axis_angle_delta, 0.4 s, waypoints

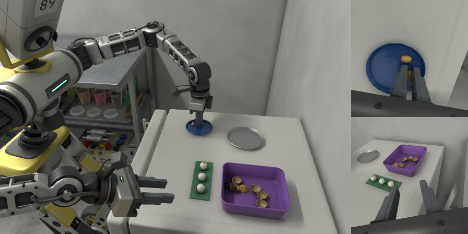R 513 -246 988, 76 49 -43, 57 -82 7, 38. L 516 199 868, 0 7 -100, 4 100 7, 9. Base. Camera 651 -635 1467, -22 80 -56, 97 24 -3

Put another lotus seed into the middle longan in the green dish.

left position: 0.2 -1.3 2.4; rotation: -0.52 0.43 0.74 5.4; gripper: 0.9
